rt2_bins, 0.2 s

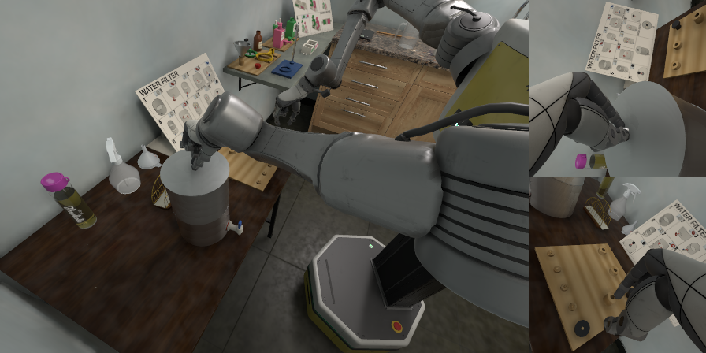R 499 -370 162, 1 0 -100, 98 19 1, 17, tips 15 27 135, 16 74 135, 7 47 80, -11 44 71. L 757 11 289, 37 8 -93, -34 94 -5, 0, tips 17 -43 134, 17 -60 135, 7 -49 68, -11 -47 60. Base. Camera 624 433 710, -6 -68 -73, -100 0 9

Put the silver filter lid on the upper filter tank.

0 128 128 128 128 128 128 204 127 124 128 127 134 129 128 128 128 128 128 128 128 128 128 128 128 128 254 127 129 129 128 129 128 128 128 128 128 128 128 128 128 128
